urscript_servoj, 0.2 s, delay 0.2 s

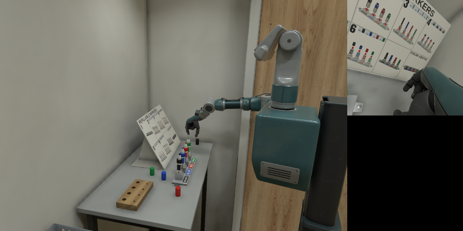R joints 76 80 -83 89 70 -48 26, 566 -478 128, 2 -2 -100, 98 -18 2, 26, tips 15 18 125, 15 74 125, 6 44 74, -10 40 66, -21 39 59. Torso joints 677. Base. Camera 1 799 617, 46 -85 -26, -88 -48 1
servoj([1.3282, 1.3916, -1.4447, 1.5522, 1.2253, -0.8452, 0.4601])
rq_move(186)
set_thumb([0.015, 0.018, 0.125])
set_index([0.015, 0.074, 0.125])
set_middle([0.006, 0.044, 0.074])
set_ring([-0.010, 0.040, 0.066])
set_little([-0.021, 0.039, 0.059])
set_torso([0.677])
set_base([0.000, 0.000, 0.0000])

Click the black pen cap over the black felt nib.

servoj([1.3502, 1.3109, -1.5203, 1.2995, 1.1595, -0.8328, 0.6482])
rq_move(199)
set_thumb([0.015, 0.021, 0.124])
set_index([0.015, 0.069, 0.125])
set_middle([0.005, 0.044, 0.074])
set_ring([-0.010, 0.041, 0.066])
set_little([-0.020, 0.039, 0.059])
set_torso([0.678])
